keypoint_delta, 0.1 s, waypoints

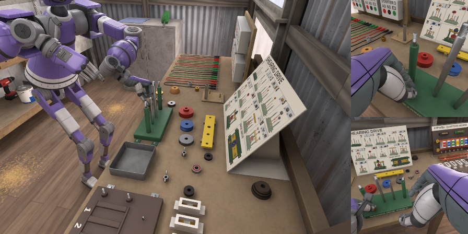R -276 289 659, 38 82 43, 75 0 -66, 26, tips 15 19 124, 15 75 125, 7 43 75, -10 40 66. L -114 460 767, 35 82 -45, -79 0 -62, 0, tips 15 -36 124, 17 -51 125, 6 -44 74, -10 -40 66. Base. Camera 529, 0 58 82, 100 0 0

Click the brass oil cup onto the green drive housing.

R500500500503500497496500503t500500500i500499500m500500500r500500500 L500507500496500497504500503t500495500i500501500m500500500r500500499 B501500500
